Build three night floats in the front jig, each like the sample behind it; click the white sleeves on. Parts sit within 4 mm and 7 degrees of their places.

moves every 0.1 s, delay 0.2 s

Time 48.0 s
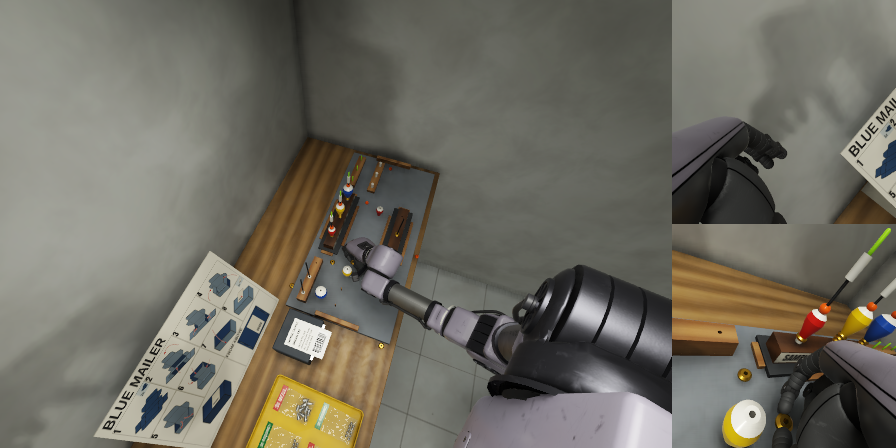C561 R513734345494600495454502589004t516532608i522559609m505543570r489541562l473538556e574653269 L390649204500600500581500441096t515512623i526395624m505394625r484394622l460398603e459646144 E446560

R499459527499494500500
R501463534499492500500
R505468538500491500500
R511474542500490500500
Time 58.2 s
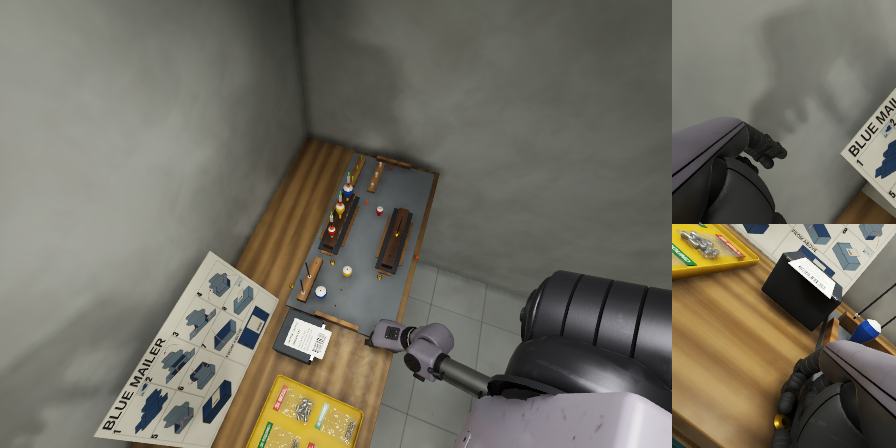C561 R533748283500600501405499531004t516531608i522558610m505543574r489540566l473537559e595643235 L390649204500600500581500441096t515512623i526395624m505394625r484394622l460398603e459646144 E446560

Rm500500497r500500497
Rt500503499i500497499r500500497l500500498
Rt500503500m500500497l500501498
Rr500501498
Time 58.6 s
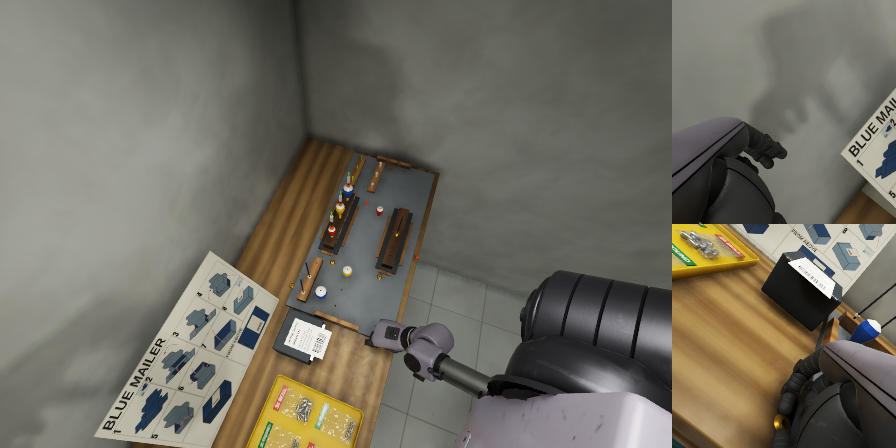C561 R532748283499600501405499531005t516531608i522558609m505543573r489540565l473537558e595643235 L390649204500600500581500441096t515512623i526395624m505394625r484394622l460398603e459646144 E446560

R502501500
R502498500m500500498
R501494500
R500491500
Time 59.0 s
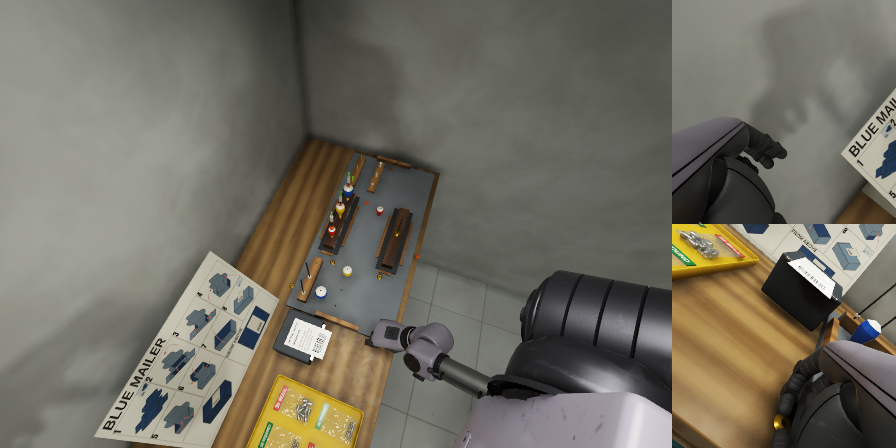C561 R532748283500600501405499531004t516531608i522557609m505544571r489541562l473538556e595643235 L390649204500600500581500441096t515512623i526395624m505394625r484394622l460398603e459646144 E446560

R500490500
R501490500
R500488500
R500480501500501500500
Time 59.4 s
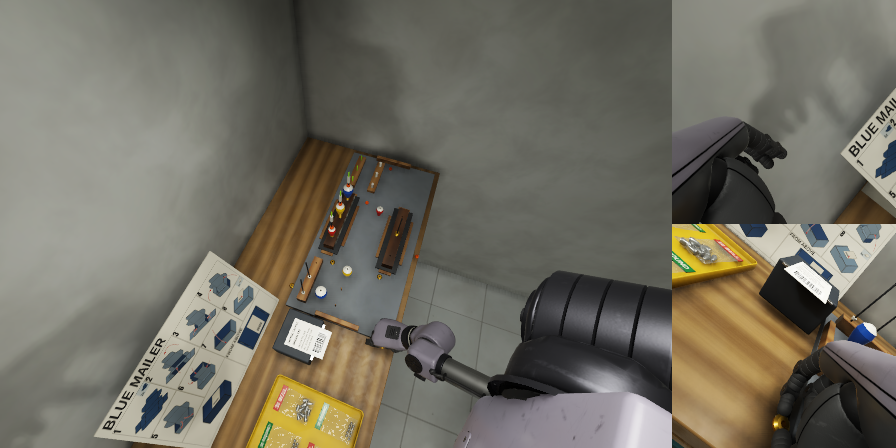C561 R533745283500600501405500531004t516531609i522557609m505544569r489541562l473538556e596641234 L390649204500600500581500441096t515512623i526395624m505394625r484394622l460398603e459646144 E446560

R501470503500502500500
R502459509500502500500
R503452517500503500500
R506455527500505500500
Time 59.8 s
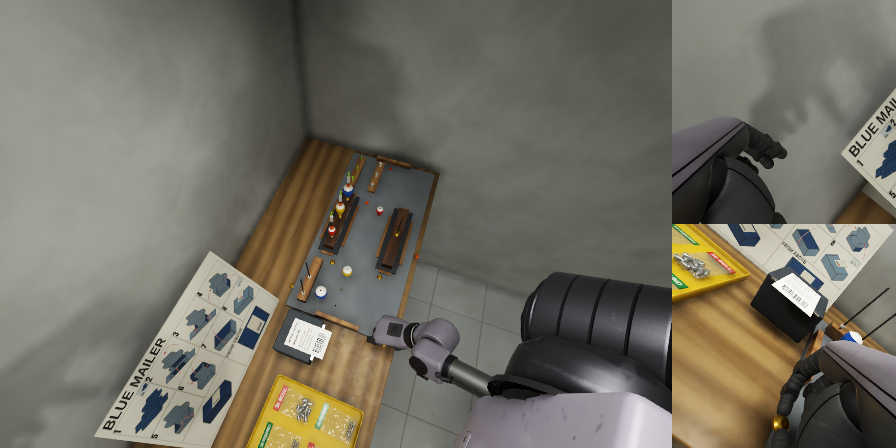C561 R533736283500600501405500532004t516531609i522557609m505544569r489541562l473538556e600638231 L390649204500600500581500441096t515512623i526395624m505394625r484394622l460398603e459646144 E446560

R508460536500506500500
R509467544500507500500
R510473548500508500500
R511479551500509500500
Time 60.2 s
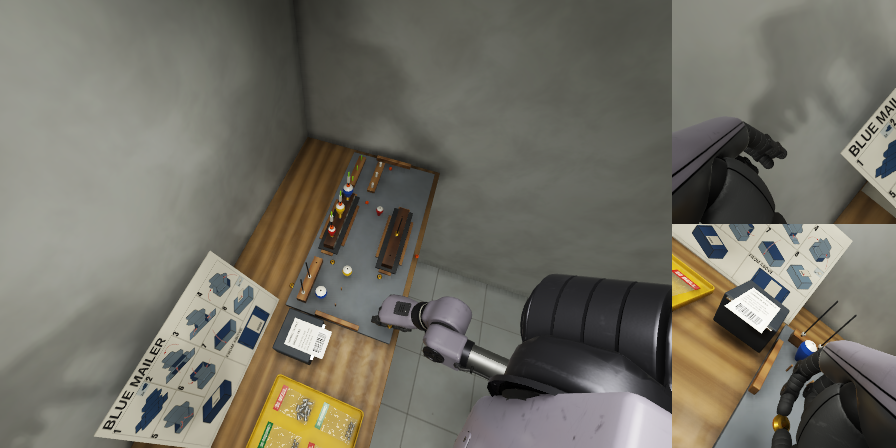C561 R536715297500600501408500540004t516531609i522557609m505544569r489541562l473538556e615630244 L390649204500600500581500441096t515512623i526395624m505394625r484394622l460398603e459646144 E446560

R511483553501509500500
R511487552501509500500
R512490554501509500500
R512492555501509500500
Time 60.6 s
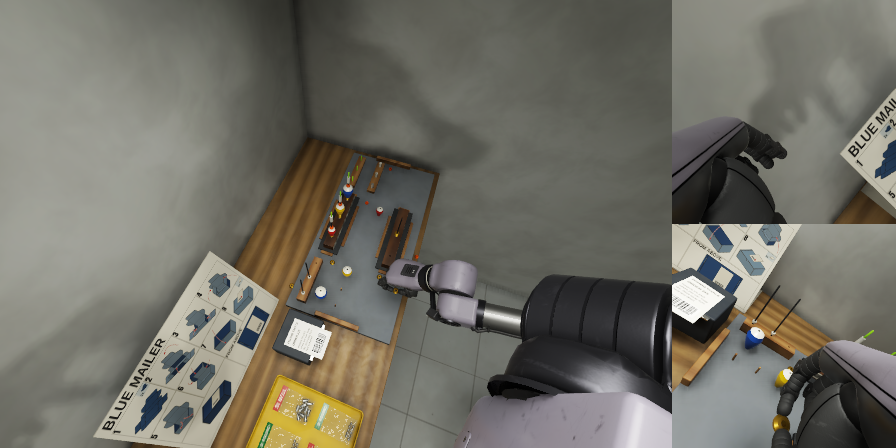C561 R540707316500600500413500550004t516531609i522557609m505544569r489541562l473538556e622624264 L390649204500600500581500441096t515512623i526395624m505394625r484394622l460398603e459646144 E446560

R511493554501509500500
R511494554501509500500
R512495554501510500500
R512496555501510500500
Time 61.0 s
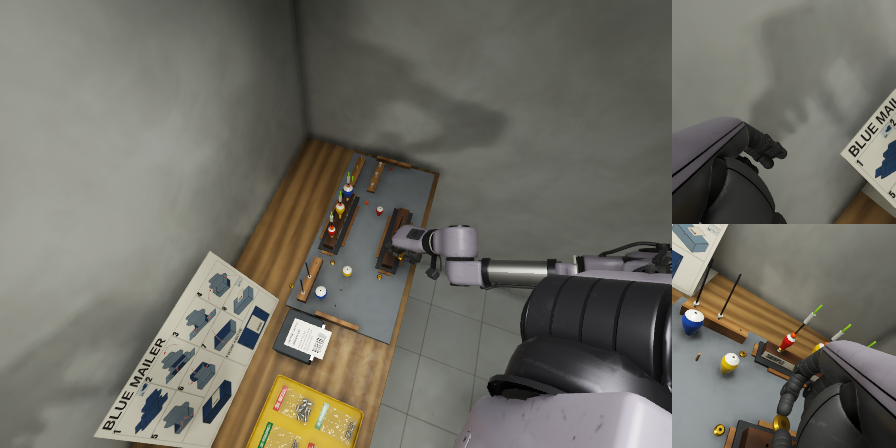C561 R545703339501600501420500561004t516531609i522557609m505544569r489541562l473538556e624612289 L390649204500600500581500441096t515512623i526395624m505394625r484394622l460398603e459646144 E446560

R511496553501509500500
R509497544501507500500
R508499533501506500500
R504501517
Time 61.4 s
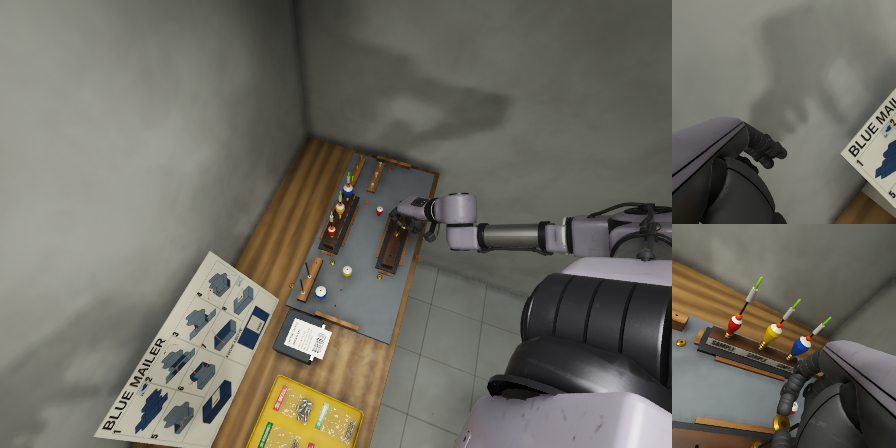C561 R550701362500600501429499571004t516531609i522557609m505544569r489541562l473538556e619607302 L390649204500600500581500441096t515512623i526395624m505394625r484394622l460398603e459646144 E446560

R501501506
hold
hold
R498504497
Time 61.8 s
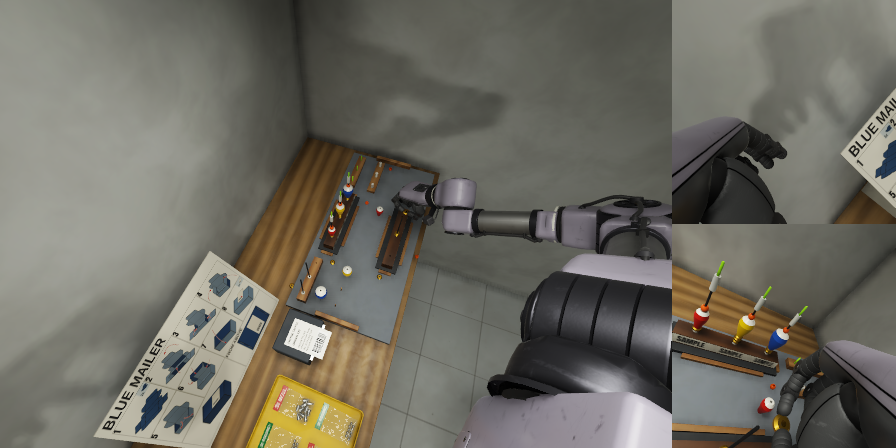C561 R552700371500600502433499574004t516531609i522557609m505544569r489541562l473538556e617609304 L390649204500600500581500441096t515512623i526395624m505394625r484394622l460398603e459646144 E446560

R496507494
R495509494
R497508497t501503498i500499500
R499507498
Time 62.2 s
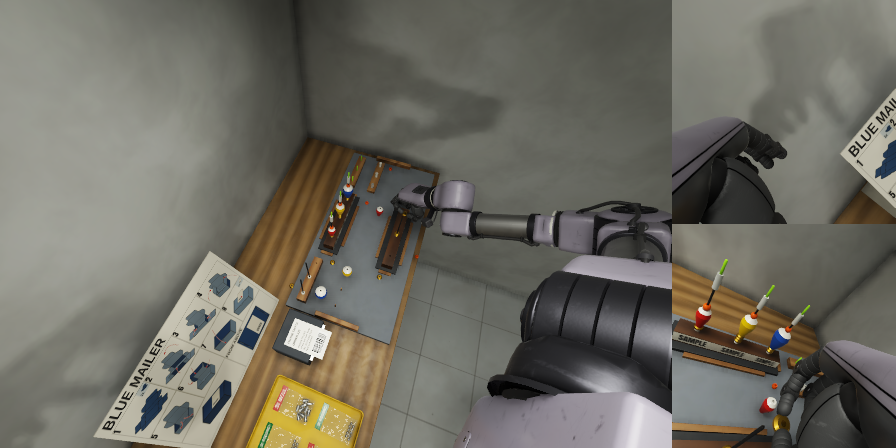C561 R551702370500600502433499575004t516531609i522557609m505544569r489541562l473538556e616611302 L390649204500600500581500442096t515512623i526395624m505394625r484394622l460398603e459646144 E446560

R499505499
R500506500
R500508501499500500500
R501508501496500503500
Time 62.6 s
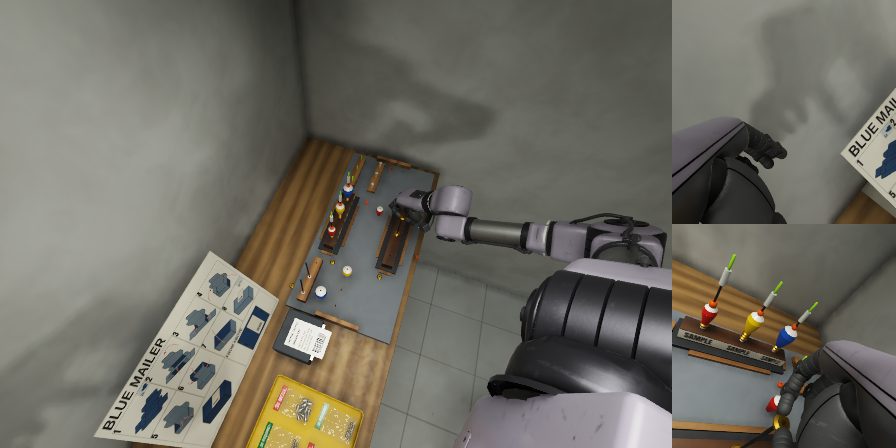C561 R550705369500600502433499574003t516532608i522558610m505544569r489541562l473538556e615616300 L390649204500600500581500442096t515512623i526395624m505394625r484394622l460398603e459646144 E446560

R501506501494500507500
R503506502492500510500
R503507502490500511500
R501506502490500510500
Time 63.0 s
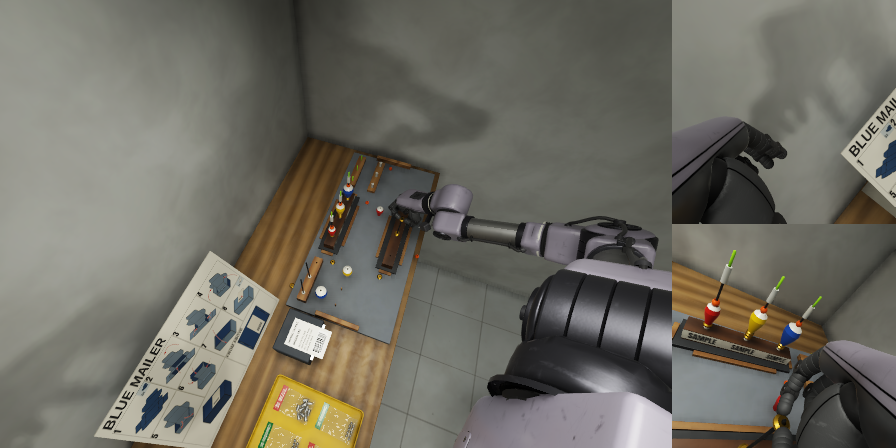C561 R550708369495600497433499574003t516532607i522558610m505544569r489541562l473538556e614618300 L390649204500600500581500441096t515512623i526395624m505394625r484394622l460398603e459646144 E446560

R501506502492500509500
R501510501495500506500
R500516500497500503500
R500527499t500501500i500497498
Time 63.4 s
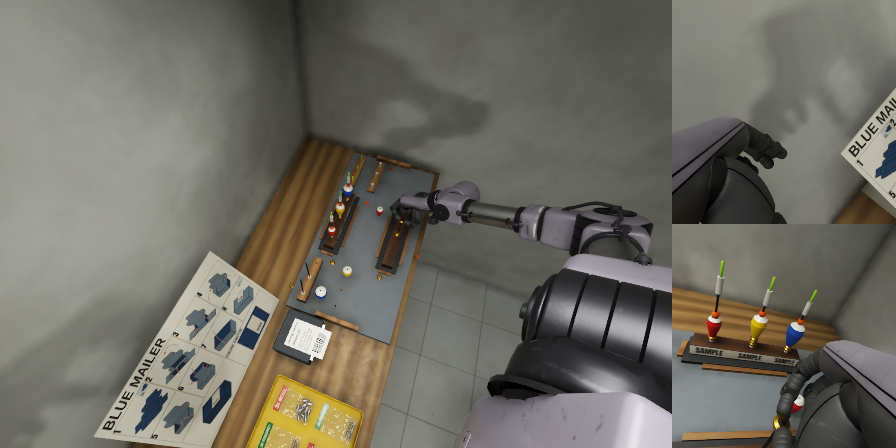C561 R550711370481597484433499575003t516532607i522558610m505544569r489541562l473538556e611615305 L390649204500600500581500441096t515512623i526395624m505394625r484394622l460398603e459646144 E446560

R500534500
R500533500
R500528500
R500517500
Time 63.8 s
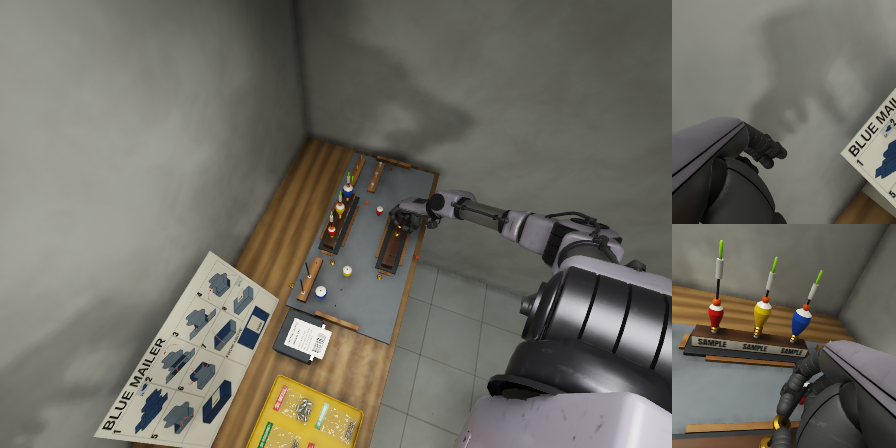C561 R550722370478596481433499575004t516532608i522557609m505544569r489541562l473538556e603625304 L390649204500600500581500442096t515512623i526395624m505394625r484394622l460398603e459646144 E446560

hold
hold
hold
hold
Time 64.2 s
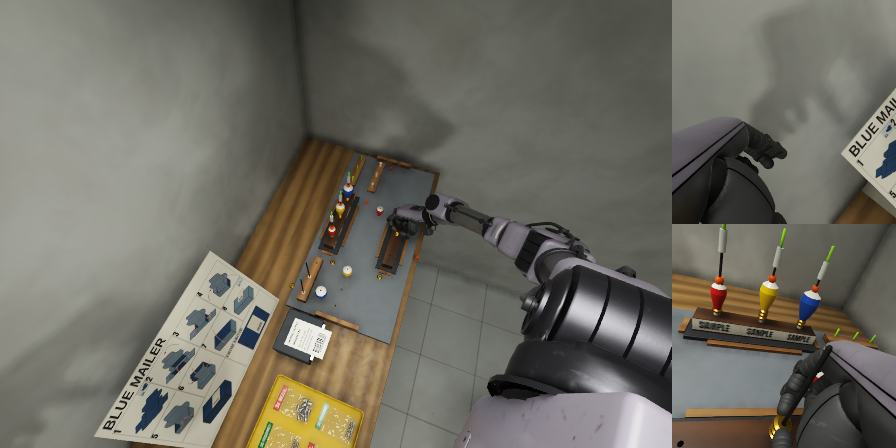C561 R550729370478596481433499575004t516532608i522557609m505544569r489541562l473538556e596630303 L390649204500600500581500442096t515512623i526395624m505394625r484394622l460398603e459646144 E446560

Ri500499500
Rt500501500
Rt500499500i500501500
hold
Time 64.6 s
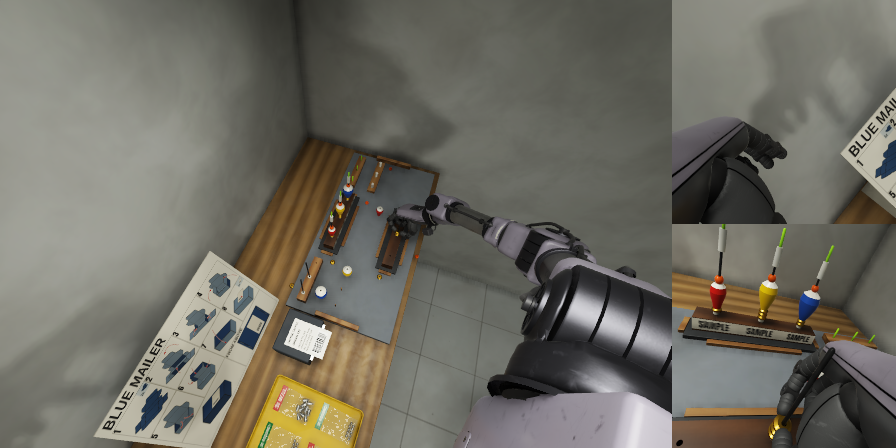C561 R550729370478596482433499575004t516532608i522557610m505544569r489541562l473538556e596630303 L390649204500600500581500442096t515512623i526395624m505394625r484394622l460398603e459646144 E446560

Rt500498500i500501500
Ri500501500
Rt500496500i500504500
Ri500506500m500500502r500500502l500500501
